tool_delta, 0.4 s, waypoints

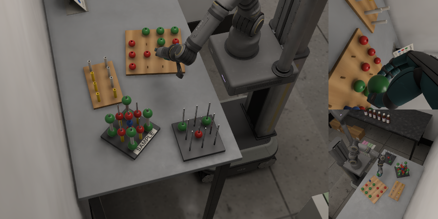R 23 1341 1120, 19 82 54, -94 -1 34, 31, tips 13 17 104, 18 61 105, 4 61 105. Base. Camera 1484, 1 84 54, 100 -1 0

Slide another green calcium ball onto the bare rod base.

R552394414469500454485t501514497i499491498m500495498 B500500500
